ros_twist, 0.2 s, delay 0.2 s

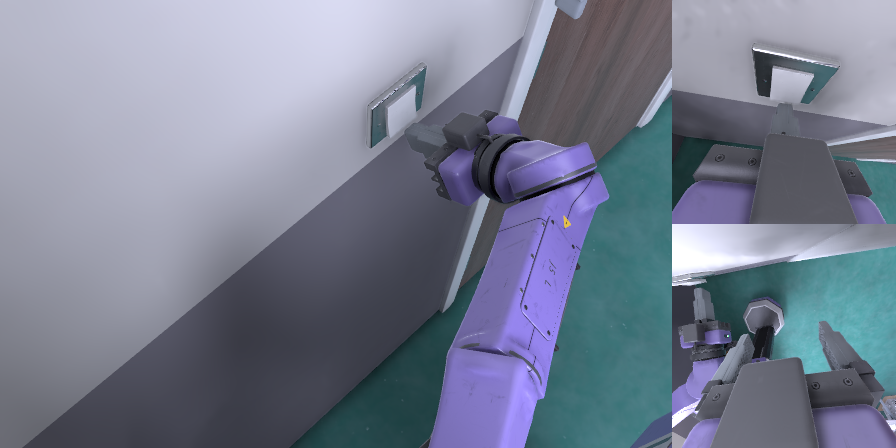R 477 -340 1387, 0 0 -100, 0 -100 0, 94. L 533 -149 1222, 82 -2 -57, -2 -100 0, 0. Camera 251 228 1988, 32 -28 -91, -69 -72 -2

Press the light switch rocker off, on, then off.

right_twist: {linear: {x: 0.001, y: 0.000, z: 0.000}, angular: {x: 0.00, y: 0.00, z: 0.00}}
right_gripper: {position: 0.094}
left_twist: {linear: {x: 0.023, y: 0.002, z: -0.002}, angular: {x: 0.00, y: 0.00, z: 0.00}}
left_gripper: {position: 0.000}
